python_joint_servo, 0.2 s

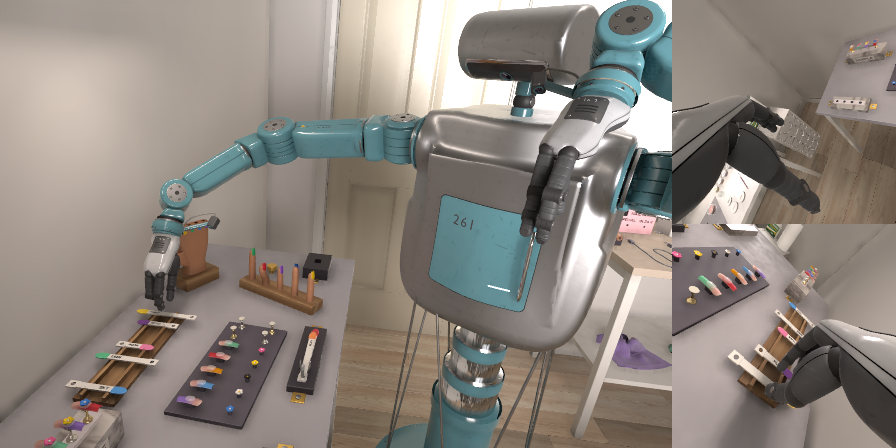R joints 82 71 -100 65 132 -41 -62, 512 -506 54, 0 0 -100, 84 54 0, 12, tips 15 28 125, 15 65 125, 7 44 74. L joints 113 39 -61 130 86 -112 86, 385 140 393, 0 0 -100, -100 0 0, 96, tips 15 12 123, 21 -106 124, 4 -106 125. Torso joints 301. Base. Camera 900 227 532, -74 -57 -35, -63 77 7
right.servo_j([1.430, 1.246, -1.746, 1.143, 2.299, -0.721, -1.083])
right.gripper.move(0.012)
right.move_thumb(0.015, 0.028, 0.125)
right.move_index(0.015, 0.065, 0.125)
right.move_middle(0.007, 0.044, 0.074)
left.servo_j([1.967, 0.681, -1.067, 2.268, 1.502, -1.953, 1.500])
left.gripper.move(0.096)
left.move_thumb(0.015, 0.012, 0.123)
left.move_index(0.021, -0.106, 0.124)
left.move_middle(0.004, -0.106, 0.125)
torso.move(0.301)
base.move(0.000, 0.000, 0.000)

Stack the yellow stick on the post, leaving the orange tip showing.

right.servo_j([1.411, 1.237, -1.740, 1.130, 2.313, -0.712, -1.100])
